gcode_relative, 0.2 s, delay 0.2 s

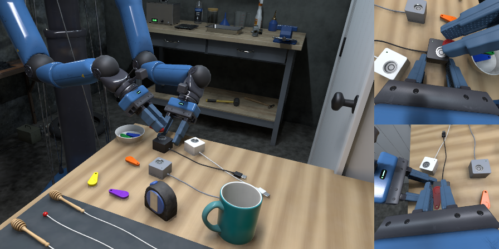R 629 156 72, 57 53 -63, 67 -74 0, 20. L 626 185 21, 39 -63 -67, -85 -53 0, 44. Camera 1348 -133 462, -79 42 -45, 44 90 5

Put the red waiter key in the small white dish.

T1 G91 G1 X-33.2 Y-14.7 Z-2.2 A-0.9 B0.7 C7.4 S10.5
T2 G91 G1 X0.0 Y-0.1 Z0.0 A0.0 B0.0 C0.0 S59.2
